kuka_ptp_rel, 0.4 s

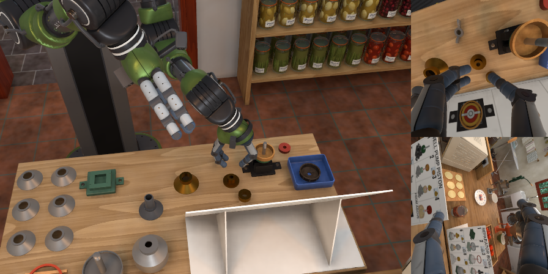R joints -26 65 62 18 -107 29, 792 158 484, 75 34 -57, 65 -21 73, 126, tips 0 -75 146, 12 74 147, -12 74 147. L joints 6 16 90 -32 -81 -128, 596 332 91, 0 1 -100, 50 87 1, 30, tips 0 24 145, 12 -23 146, -12 -23 146. Torso joints 719. Camera 1242 58 968, -64 19 -74, 30 95 -1

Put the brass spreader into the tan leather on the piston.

R: PTP_REL {A1 0.05, A2 -0.03, A3 0.07, A4 0.04, A5 -0.04, A6 -0.02}
L: PTP_REL {A1 -0.13, A2 -0.28, A3 -2.30, A4 -0.36, A5 2.10, A6 1.52}
L: GRIP(28.0)
L: SET_thumb({thumb_x 0.0, thumb_y 2.2, thumb_z 0.9})
L: SET_index({index_x 0.0, index_y -1.2, index_z 1.1})
L: SET_middle({middle_x 0.0, middle_y -1.3, middle_z 1.1})
